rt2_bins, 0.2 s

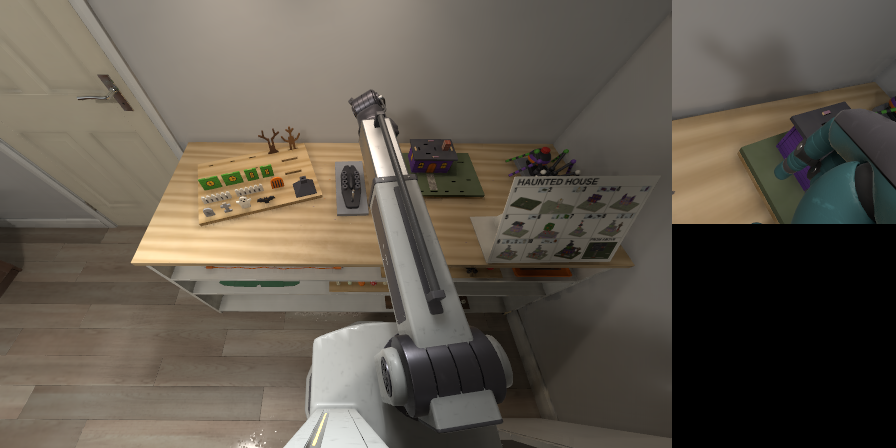R 789 10 174, 9 7 -99, 52 -86 -1, 17, tips 21 22 122, 21 79 124, 6 29 74, -8 26 70, -17 29 63. Base. Head 0 57. Camera 24 171 799, 54 0 -84, 0 -100 0

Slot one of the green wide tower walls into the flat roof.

0 124 166 124 127 129 150 209 128 128 128 128 128 128 128 128 128 128 128 128 128 128 128 128 128 128 128 128
